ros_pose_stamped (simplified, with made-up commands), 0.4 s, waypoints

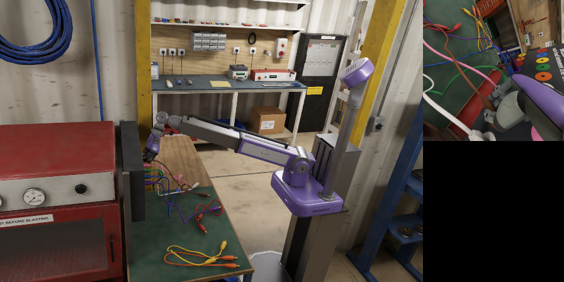R 849 -185 294, 46 -20 -86, 6 98 -20, 15, tips 17 32 122, 25 63 123, 6 61 123, -8 28 64, -17 31 56. Base. Camera 988 1286 1157, -28 -85 -45, -96 28 8
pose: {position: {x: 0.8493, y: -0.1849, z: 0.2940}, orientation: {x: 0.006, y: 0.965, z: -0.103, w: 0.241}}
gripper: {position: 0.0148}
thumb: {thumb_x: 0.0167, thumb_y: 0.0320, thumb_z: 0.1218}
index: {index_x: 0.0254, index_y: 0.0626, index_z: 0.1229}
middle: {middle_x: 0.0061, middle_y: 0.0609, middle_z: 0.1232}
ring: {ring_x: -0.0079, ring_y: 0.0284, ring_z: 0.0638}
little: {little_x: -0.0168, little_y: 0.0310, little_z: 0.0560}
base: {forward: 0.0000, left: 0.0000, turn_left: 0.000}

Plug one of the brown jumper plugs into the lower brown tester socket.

pose: {position: {x: 0.8485, y: -0.1862, z: 0.2929}, orientation: {x: 0.006, y: 0.965, z: -0.103, w: 0.243}}
gripper: {position: 0.0000}
thumb: {thumb_x: 0.0164, thumb_y: 0.0573, thumb_z: 0.1113}
index: {index_x: 0.0223, index_y: 0.0503, index_z: 0.1198}
middle: {middle_x: 0.0051, middle_y: 0.0484, middle_z: 0.1172}
ring: {ring_x: -0.0086, ring_y: 0.0290, ring_z: 0.0628}
little: {little_x: -0.0160, little_y: 0.0310, little_z: 0.0566}
base: {forward: 0.0002, left: 0.0000, turn_left: 0.000}
